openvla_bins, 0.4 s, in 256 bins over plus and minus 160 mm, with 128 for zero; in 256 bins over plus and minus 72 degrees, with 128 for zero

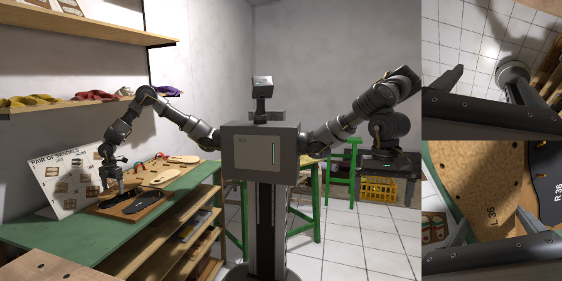R -478 245 1285, 6 98 21, 90 4 -43, 93. L 484 165 742, 5 97 22, -92 -4 40, 110. Base. Camera 568, -5 -97 -22

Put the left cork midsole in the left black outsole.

128 129 127 128 128 128 193 128 128 128 128 128 128 255 128 128 128
